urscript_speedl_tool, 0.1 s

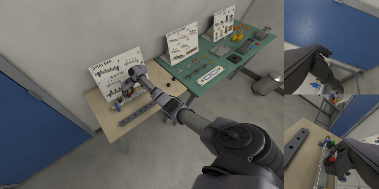R -103 718 486, 1 100 1, -94 2 -34, 18, tips 15 23 124, 23 70 126, 5 44 73, -11 40 66, -27 38 59. L -500 726 -164, -67 72 -18, 66 45 -61, 96, tips 15 12 123, 26 -105 124, 5 -106 125, -16 -106 122, -40 -102 103. Base. Head -53 56. Camera 1655, 0 83 56, 100 0 0

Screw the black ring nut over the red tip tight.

speedl(in_tool([0.002, 0.017, 0.002, 0.01, -0.08, -1.32]), a=5) # right
rq_move(206) # right
set_thumb([0.000, 0.000, 0.000]) # right
set_index([0.000, 0.000, 0.000]) # right
set_middle([0.000, 0.000, 0.000]) # right
set_ring([0.000, 0.000, 0.000]) # right
set_little([0.000, 0.000, 0.000]) # right
speedl(in_tool([0.000, 0.000, 0.000, 0.00, 0.00, 0.00]), a=5) # left
rq_move(0) # left
set_thumb([0.000, 0.000, 0.000]) # left
set_index([0.000, 0.000, 0.000]) # left
set_middle([0.000, 0.000, 0.000]) # left
set_ring([0.000, 0.000, 0.000]) # left
set_little([0.000, 0.000, 0.000]) # left
set_base([0.000, 0.000, 0.00])
set_head([0.00, 0.00])
